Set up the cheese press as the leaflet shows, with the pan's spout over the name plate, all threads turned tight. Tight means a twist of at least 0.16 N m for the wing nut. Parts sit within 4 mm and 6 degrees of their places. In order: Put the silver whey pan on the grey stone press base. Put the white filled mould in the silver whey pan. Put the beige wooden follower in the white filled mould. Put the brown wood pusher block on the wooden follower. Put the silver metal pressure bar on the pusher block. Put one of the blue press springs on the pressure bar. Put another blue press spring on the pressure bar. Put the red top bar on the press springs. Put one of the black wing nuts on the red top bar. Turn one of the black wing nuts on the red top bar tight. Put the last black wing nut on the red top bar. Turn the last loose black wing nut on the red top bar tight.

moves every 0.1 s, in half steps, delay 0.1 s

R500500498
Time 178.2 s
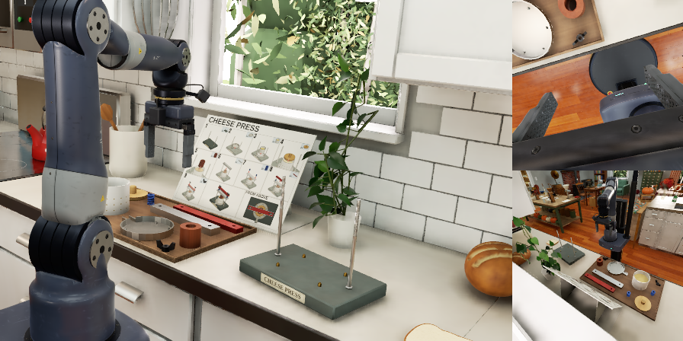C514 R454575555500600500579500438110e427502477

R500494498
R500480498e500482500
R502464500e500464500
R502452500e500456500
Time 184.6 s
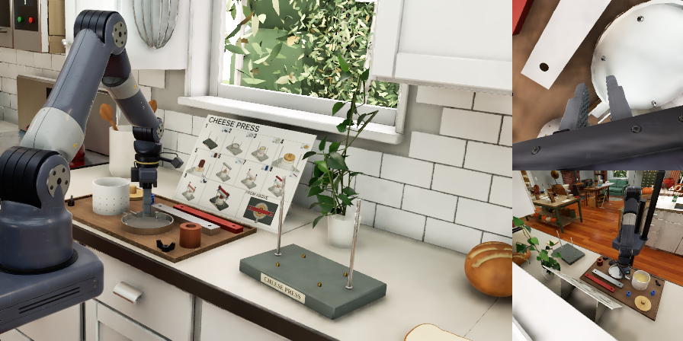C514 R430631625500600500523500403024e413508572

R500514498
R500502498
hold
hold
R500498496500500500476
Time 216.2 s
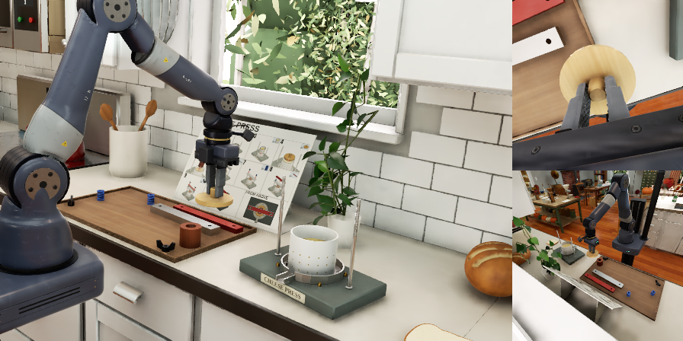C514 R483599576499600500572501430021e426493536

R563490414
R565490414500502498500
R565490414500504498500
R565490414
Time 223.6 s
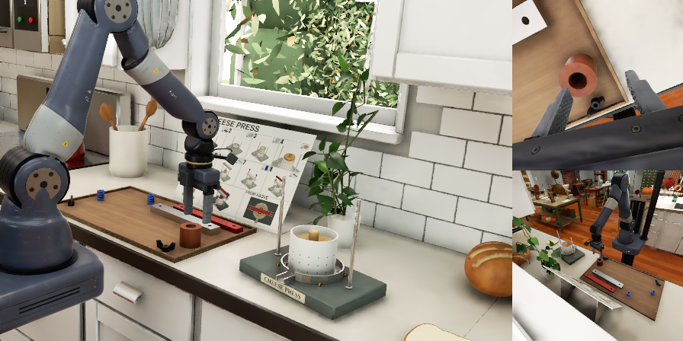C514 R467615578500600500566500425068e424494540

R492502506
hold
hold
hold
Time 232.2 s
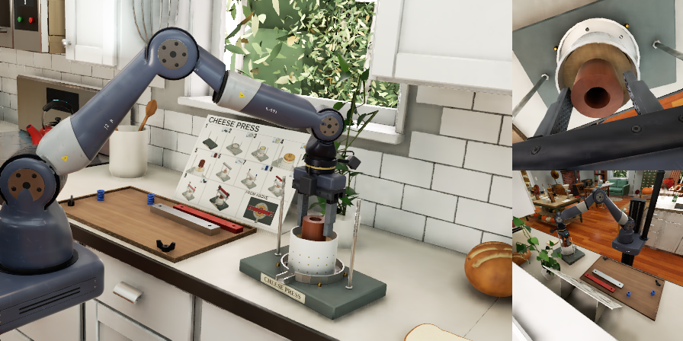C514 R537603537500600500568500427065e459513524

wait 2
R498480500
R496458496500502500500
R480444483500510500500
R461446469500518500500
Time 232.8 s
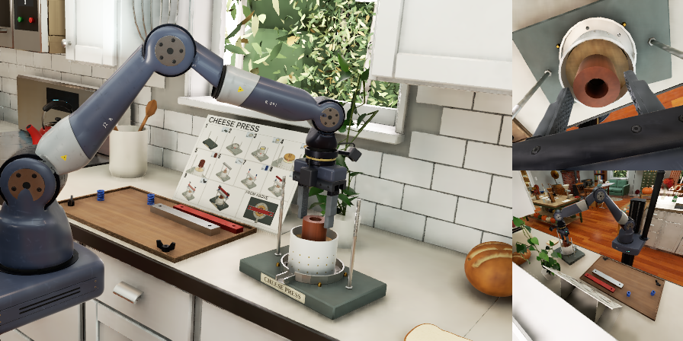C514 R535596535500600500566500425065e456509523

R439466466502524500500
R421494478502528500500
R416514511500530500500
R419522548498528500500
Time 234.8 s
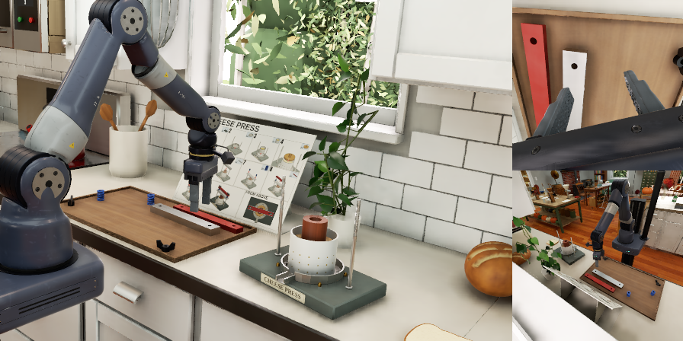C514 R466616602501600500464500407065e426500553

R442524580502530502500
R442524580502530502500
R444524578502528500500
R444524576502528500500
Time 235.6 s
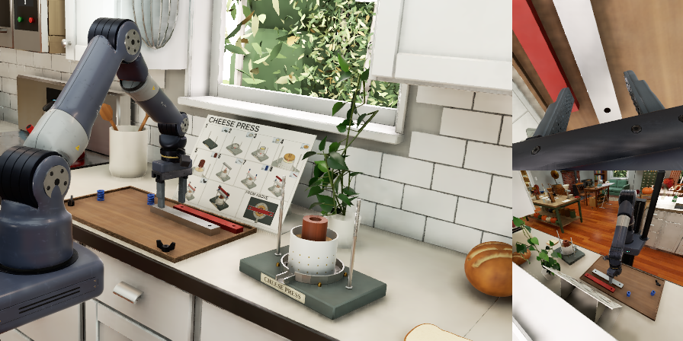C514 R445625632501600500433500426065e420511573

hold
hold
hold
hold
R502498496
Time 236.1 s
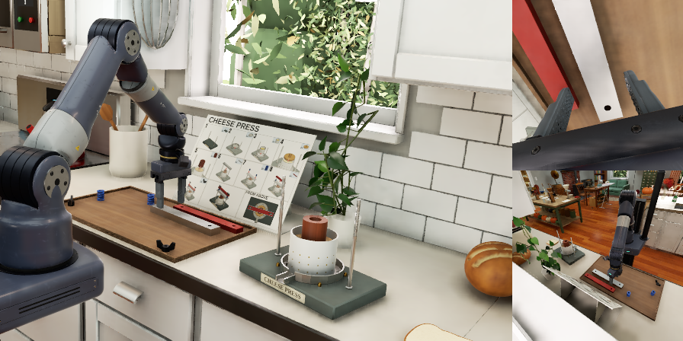C514 R445625632500600500433500426065e420511573

hold
hold
hold
R500498498500500500487
hold
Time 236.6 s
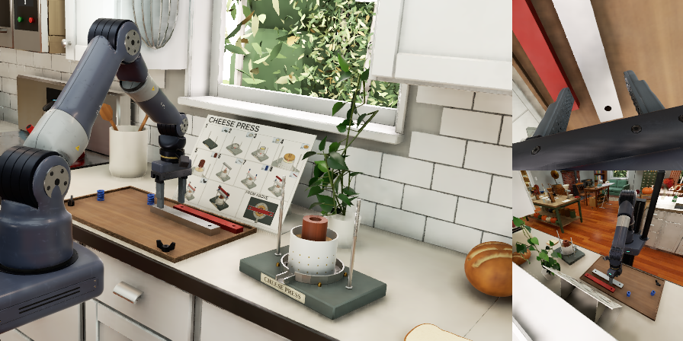C514 R446625631500600500433500426062e420510572

hold
hold
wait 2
R519506481
R539514463
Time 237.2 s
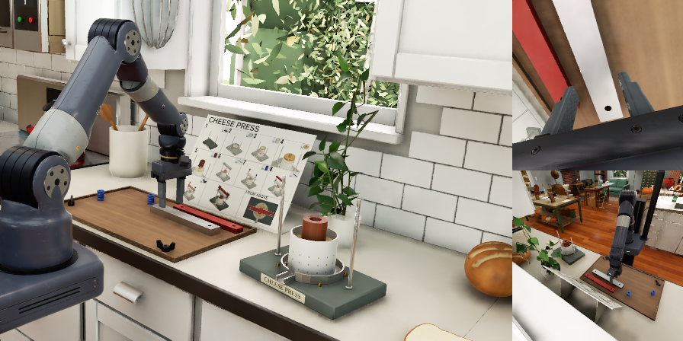C514 R446625631500600500433500426052e421510572

R547520453
R545526455
R529528471500498502500
R512526488
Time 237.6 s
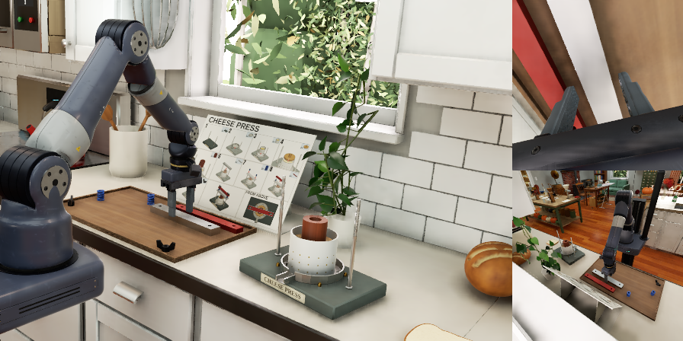C514 R456630622500600500433500426052e427512570

R502516496
hold
hold
hold
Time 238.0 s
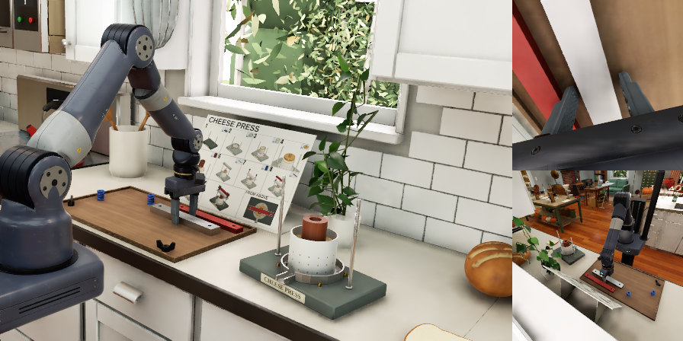C514 R456633622499600500434500425052e428513571

R500498498
R500498498500500500460
R500498498500500500460
R500498498500500500460
R500498498500500500462
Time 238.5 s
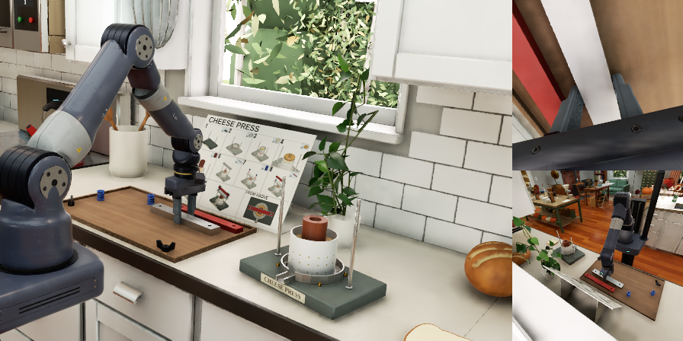C514 R456633622499600500434500425036e428513571

hold
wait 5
R502478494
R508458486500502498500
R521442463
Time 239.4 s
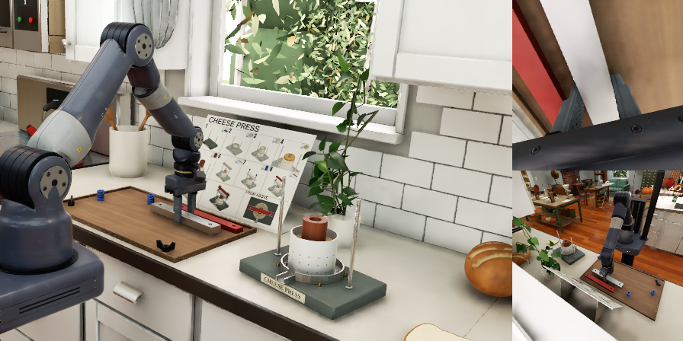C514 R457629621500600500433500426036e427510569

R534436439500502500500
R546438423
R550448419500502500500
R551452417
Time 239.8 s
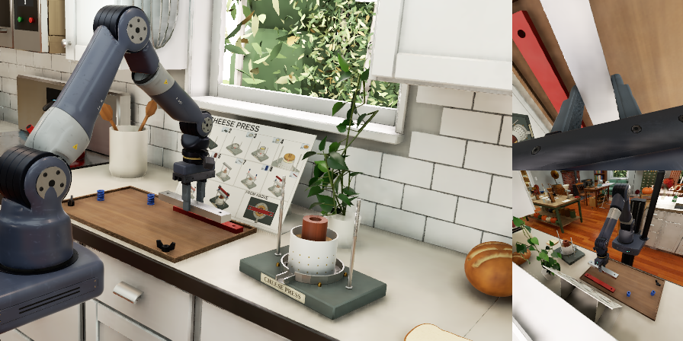C514 R466617606500600500432500426036e427502556

R551452415500502500500
R551452415
R549452415498502500500
R551450415498502500500
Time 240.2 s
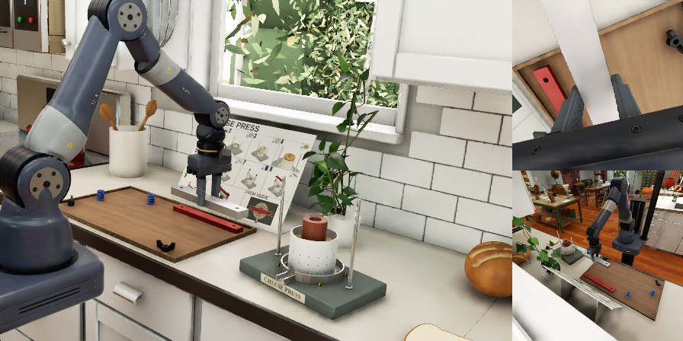C514 R477607587500600500431500427036e427496543

R551452417500502500500
R551452417500504498500
R551452417
R551450417
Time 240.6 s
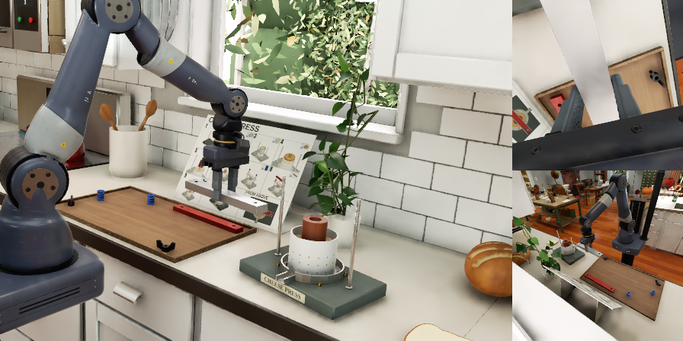C514 R490596567500600501430501429036e427493533

R551452417500502500500
R551452417
R551450417498502500500
R551450417498502500500
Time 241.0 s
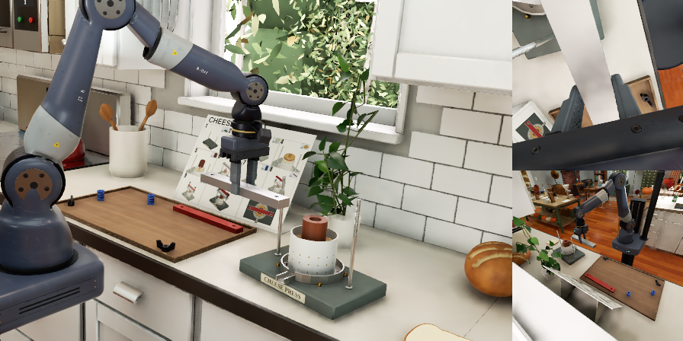C514 R501586549500600500429500429036e427492526

R553452418
R556454426500502500500
R564454440
R577464480498502498500
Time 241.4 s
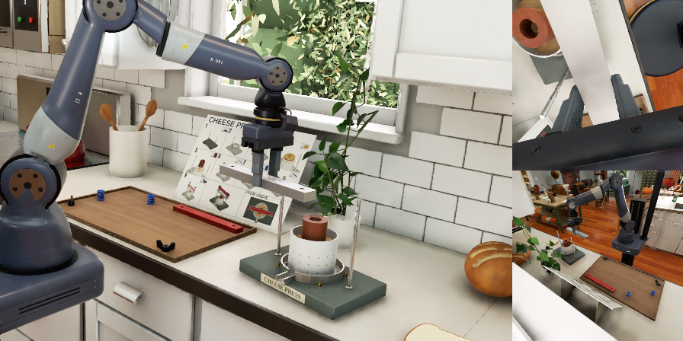C514 R512577535499600501428500430036e433494521

R585478523498504498500
R582490555
R576494568
R562496562
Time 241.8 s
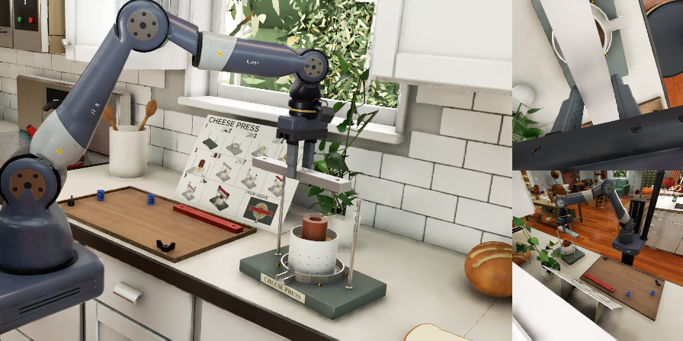C514 R531575544499600500427499431036e449504526

R547498547502502498500
R525496525
hold
hold
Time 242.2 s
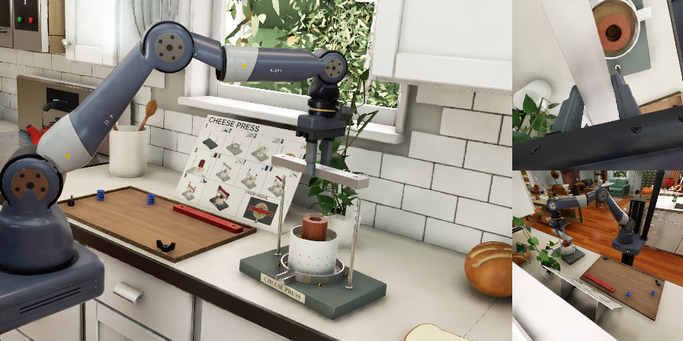C514 R537575551500600500427500432036e455510530

hold
hold
hold
R496496500
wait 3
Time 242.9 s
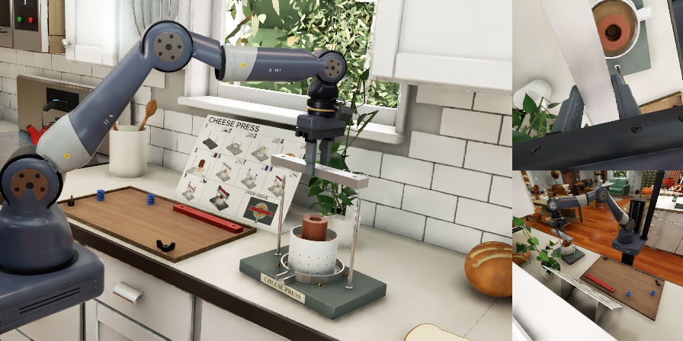C514 R537575551500600500427500432036e455510530

R497496472
R498498444
R500504432500500500500
R500506438
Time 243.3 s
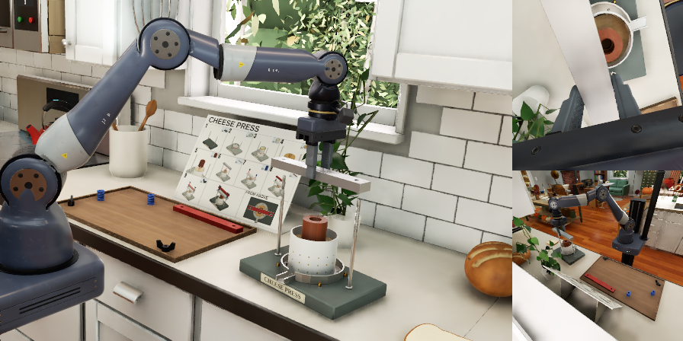C514 R537576540500600500427500432036e454508525

R497504462
hold
hold
hold
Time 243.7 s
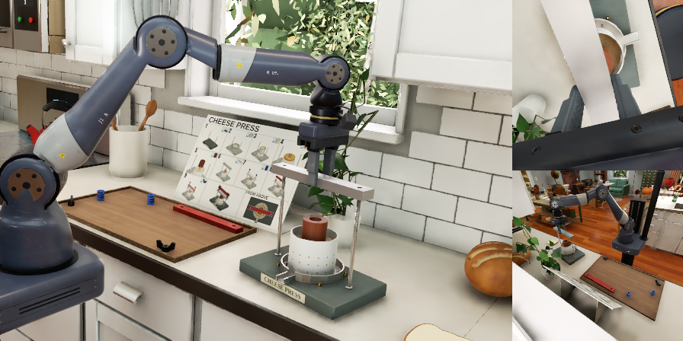C514 R537577537500600500427500432036e454508524

hold
R498498500
R498500500
R498502500
R498504498
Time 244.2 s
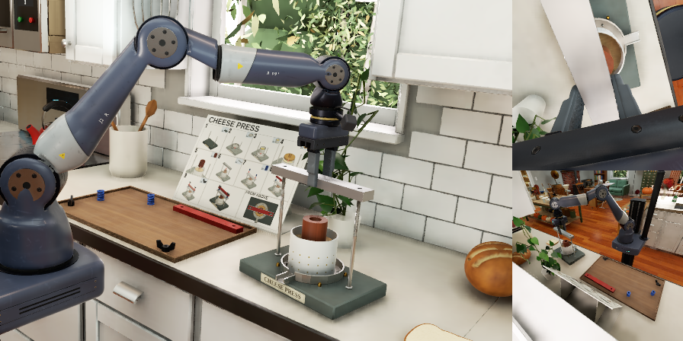C514 R537578537500600500427500432036e454508524

R496506498
R496508500
R498504500
hold
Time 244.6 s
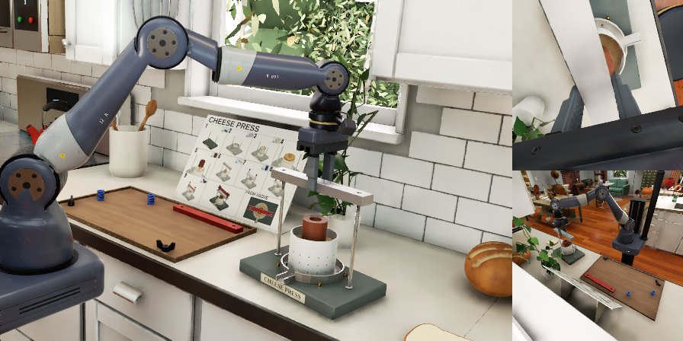C514 R537580537500600500427500432036e455508524

hold
R496498498
R496514500
R498530500
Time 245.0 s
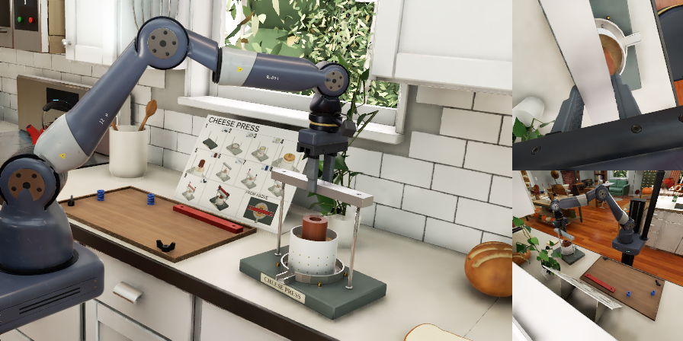C514 R537582537500600500427500432036e455508524

R498540500500500500500
R498544500
R498542500
R496538498
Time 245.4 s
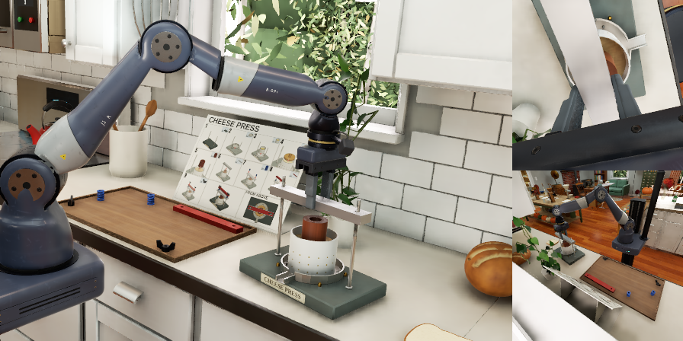C514 R537593537500600500427500432036e457510524

R498524498
R498514500
hold
hold
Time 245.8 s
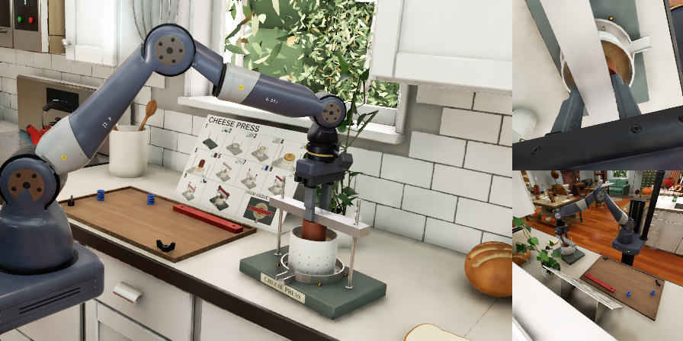C514 R537596537500600500427500432036e458511524

R498496500
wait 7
R498496500500500500513
R498498500
hold
hold
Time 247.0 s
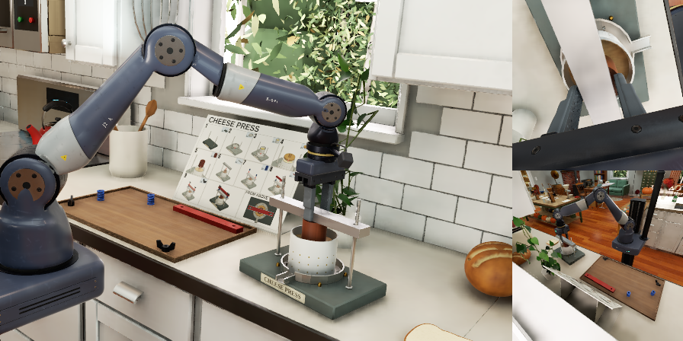C514 R537596537500600500427500432049e458511524

hold
hold
R498482498
R494464502
R475452521
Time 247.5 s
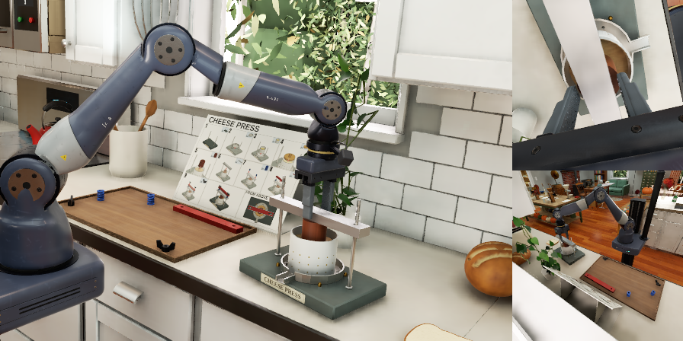C514 R537592537500600500427500432049e457510524

R455454545500498500500
R440474562
R430496574500498500500
R428510578500496500500
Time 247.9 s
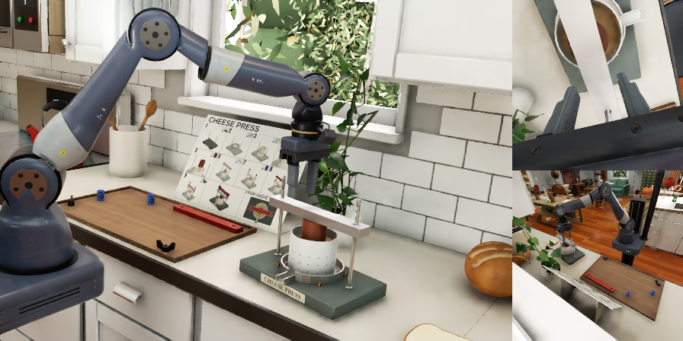C514 R525587550500600500428500431049e447503529

R430516576
R428520576500498500500
R428522576500498500500
R428524576
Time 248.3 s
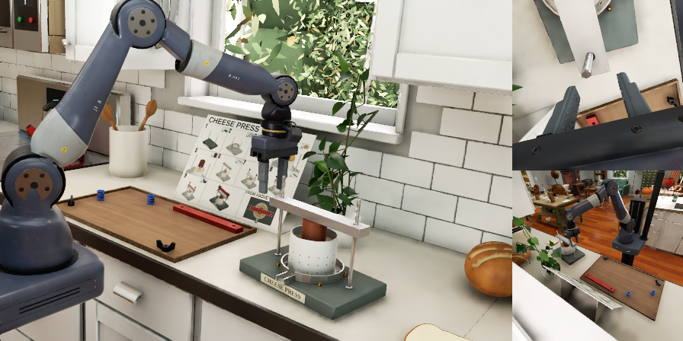C514 R508592569501600499429500429049e439499535

R428524574502498502500
R428524574502496500500
R430524574
R430524574500498502500
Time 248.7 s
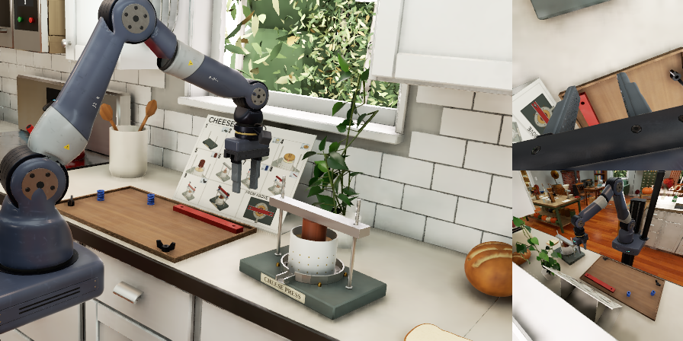C514 R492598586501600500431500428049e433498541

R430524574500498502500
R430524574502496500500
R428524576
R430524574
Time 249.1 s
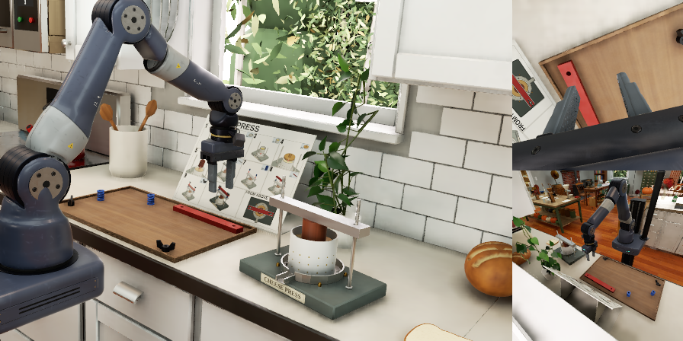C514 R478603601500600500432500427049e428499549

R432524574500498500500
R430524572500496500500
R430524572
R430524574502498502500
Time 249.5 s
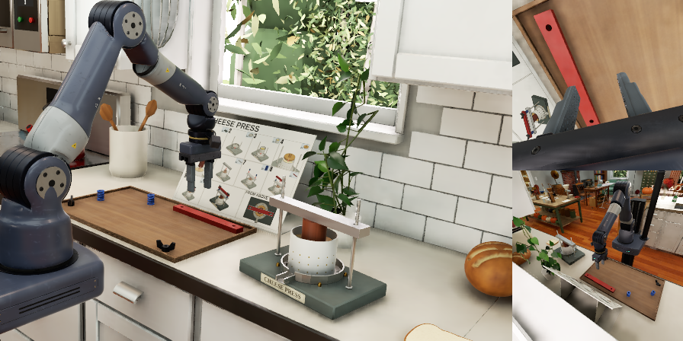C514 R461609620501600499433500425049e424502559

R432522574502498502500
R430524574502498500500
R428524574502498500500
R430524574502496500500
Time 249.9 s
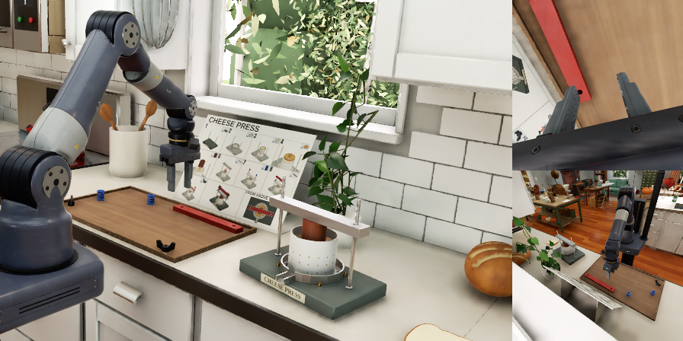C514 R447614634500600500435500424049e419508570

R430524574
R430524574
R432522570500498502500
R442518560
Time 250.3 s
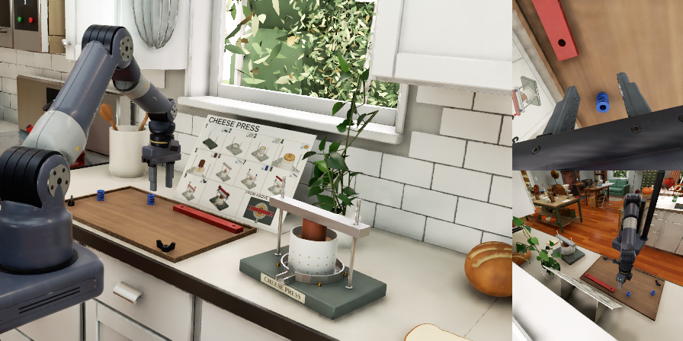C514 R432619651500600499436500423049e413517581

R457514545502498500500
R475508523
hold
hold
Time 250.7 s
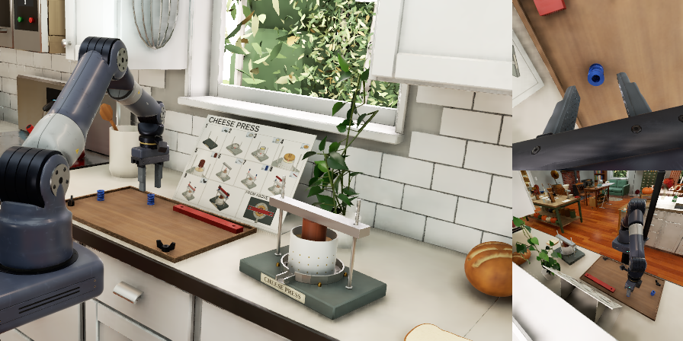C514 R426622658500600500437500423049e410521586

hold
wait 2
R502496496
R504496496
hold
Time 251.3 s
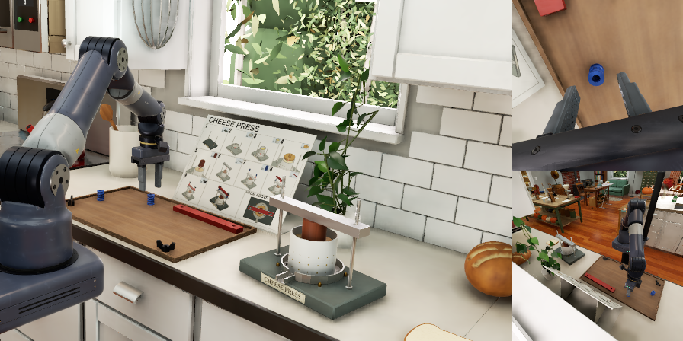C514 R426622658500600500437500423049e411521585

hold
R500498496
hold
R500508496500500500489
R502524496
R502534496
